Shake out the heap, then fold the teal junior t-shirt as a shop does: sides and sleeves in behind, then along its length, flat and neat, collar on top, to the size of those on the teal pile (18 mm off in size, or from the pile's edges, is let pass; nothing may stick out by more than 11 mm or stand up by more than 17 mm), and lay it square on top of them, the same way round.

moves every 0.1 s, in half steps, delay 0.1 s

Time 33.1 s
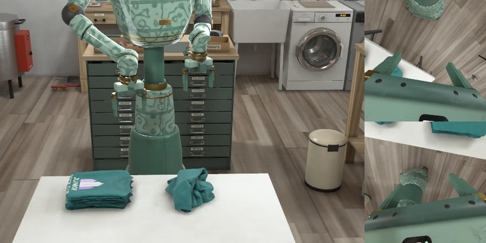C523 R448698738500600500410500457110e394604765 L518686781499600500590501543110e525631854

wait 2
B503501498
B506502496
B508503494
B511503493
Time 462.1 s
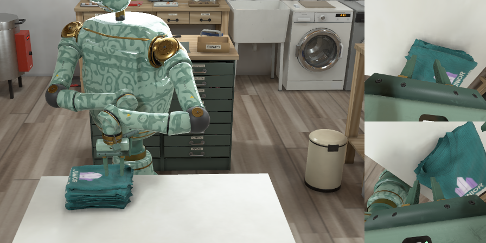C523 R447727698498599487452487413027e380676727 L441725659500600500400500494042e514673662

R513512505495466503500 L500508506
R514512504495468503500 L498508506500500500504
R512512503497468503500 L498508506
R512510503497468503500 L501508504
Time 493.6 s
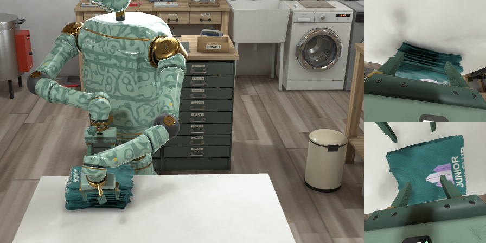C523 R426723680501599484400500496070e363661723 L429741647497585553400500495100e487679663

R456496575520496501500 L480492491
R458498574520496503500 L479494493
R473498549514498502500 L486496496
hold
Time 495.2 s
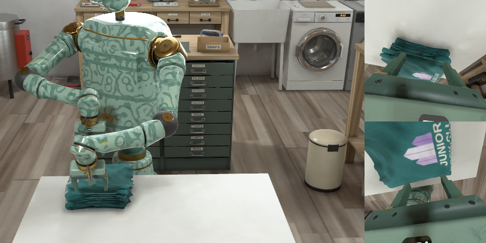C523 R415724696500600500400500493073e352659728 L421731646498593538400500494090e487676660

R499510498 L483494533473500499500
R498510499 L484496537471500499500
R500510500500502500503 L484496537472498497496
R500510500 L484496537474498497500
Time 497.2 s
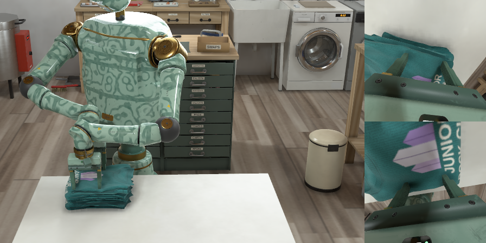C523 R415740696500600500400500494079e355669732 L415738660500600500400500493079e488683666

hold
hold
R499488502 L502490501
R501476502 L502478501
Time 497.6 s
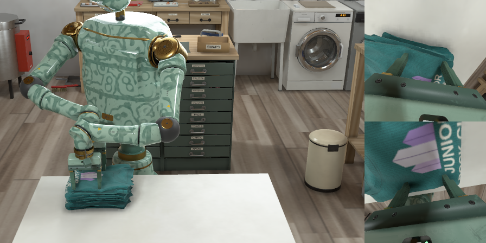C523 R415740696500600500400500494079e355669732 L415738660500600500400500493079e488683666

R502472501 L502474501
R504476501 L504478501
R506484502 L504484501
R508490502 L504488501
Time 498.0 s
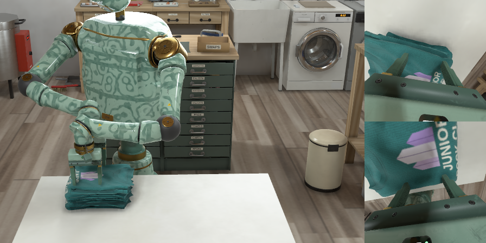C523 R415735696500600500400500494079e354666730 L416734660500600500400500493079e489681664

R515494504 L513494499
R523496506 L523496498
R529498508 L528498497
R527500507 L526500496
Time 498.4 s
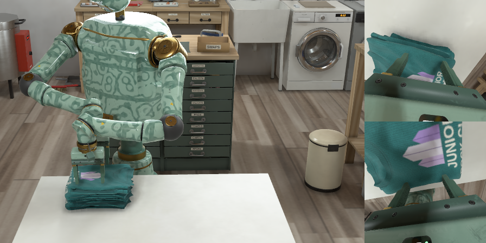C523 R419733697500600500400500494079e356665729 L419732660500600500400500493079e491680663

R517504505 L517504498
R507510504 L506508500
R501516502 L502514499
R499518502 L502518499
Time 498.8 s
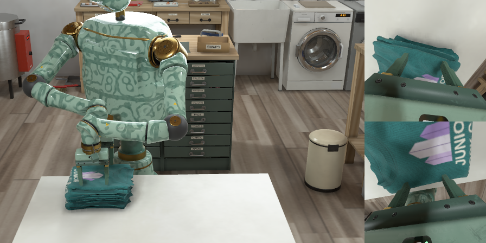C523 R422735698500600500400500494079e359666728 L422734659500600500400500493079e495680663

R501520502 L502520499e501516513
R501520502 L500520500
R501516502 L499516502
R500512500 L500510500
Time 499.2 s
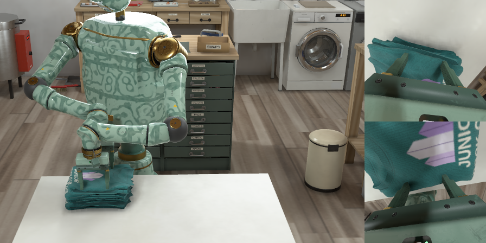C523 R422739698500600500400500494079e359669729 L422738659500600500400500493079e495683666

L500506500
hold
hold
hold
R500494500 L502494501
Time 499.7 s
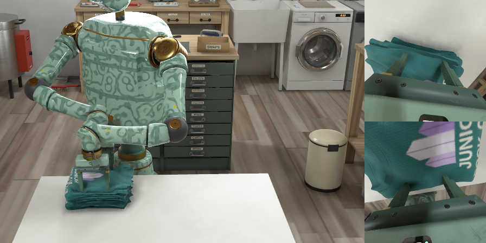C523 R422740698500600500400500494079e360669729 L422739659500600500400500493079e495684666

R502486501 L502486501
R502478501 L502478501
R504472501 L502472501
R506474502 L504474501
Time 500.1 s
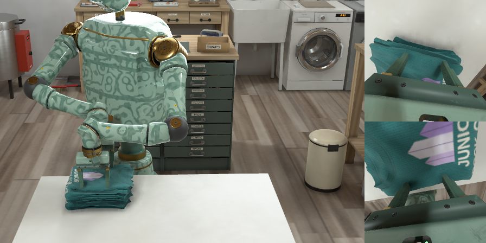C523 R422737698500600500400500494079e359668729 L423736659500600500400500493079e495682665

R508480502 L508480502
R514490502 L518490503
R524496502e518506494 L526496503
R528500503 L532500502
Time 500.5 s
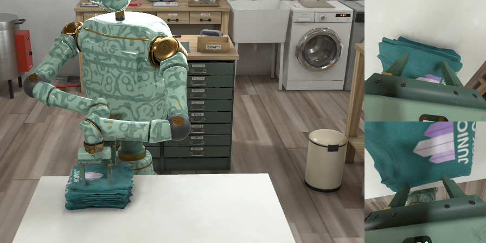C523 R425734698500600500400500494079e361666727 L426732659500600500400500493079e499680664

R526500503 L530500504
R516504502 L518502503
R507508504 L508508500
R503514503 L502514499
